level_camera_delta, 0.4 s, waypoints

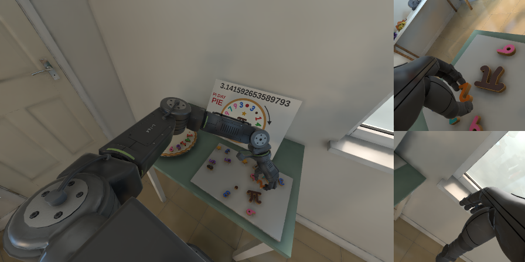R 526 256 123, 0 100 0, 57 0 82, 81, tips 13 -10 103, 18 89 104, 3 90 105, -11 90 102, -24 88 86. L 255 527 252, 0 100 1, -61 -1 79, 27, tips 13 -20 104, 20 -60 105, 5 -58 105, -8 -34 51, -18 -33 46. Base. Camera 583, 0 69 72, 100 0 0

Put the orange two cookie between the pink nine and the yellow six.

R501500499500500500500 L391499549499429500484t500497500i500504499m500502500r500499499l500500500 B500500500
